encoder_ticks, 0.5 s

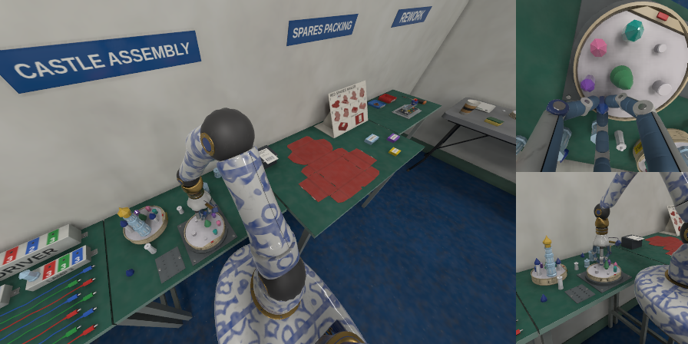R joints 2 28 16 118 -13 35 -57, 453 82 59, 0 1 -100, 18 98 1, 11, tips 0 -13 144, 12 7 144, -12 8 144. Torso joints 515. Base. Camera 5 106 739, 56 -39 -73, -57 -82 0
2074,2372,2232,3392,1904,2443,1395,11,0,-13,144,12,7,144,-12,8,144,515,0,0,2048

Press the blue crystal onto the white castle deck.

2072,2376,2231,3391,1903,2440,1396,13,0,-15,144,12,8,144,-13,8,144,515,0,0,2048
